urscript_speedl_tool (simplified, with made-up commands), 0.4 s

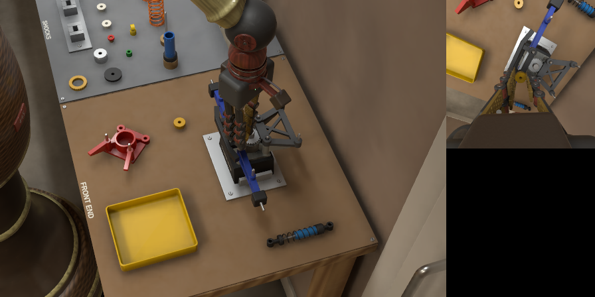R 60 1041 778, 0 100 0, 69 0 72, 22. Camera 1191, 2 82 58, 100 -2 0

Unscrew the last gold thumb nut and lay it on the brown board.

speedl(in_tool([0.001, -0.001, 0.002, 0.00, 0.00, -0.02]), a=5)
rq_move(184)
